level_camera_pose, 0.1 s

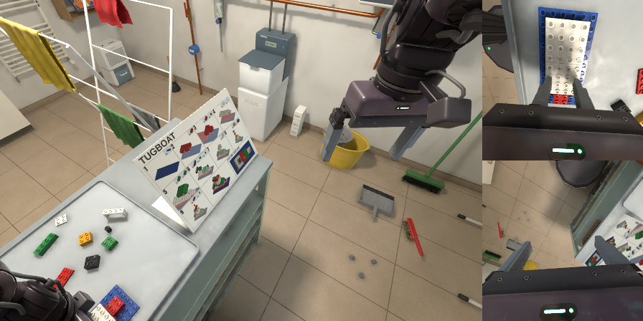R 205 275 263, 0 100 0, -100 0 -4, 110. L -346 639 62, 0 100 0, -83 0 56, 37. Base. Camera 700, 0 75 66, 100 0 0
R551569316500600500400500496110 L413660265500600500417500556037 B500500500

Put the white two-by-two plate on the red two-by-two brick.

L413659266500600500417500556037
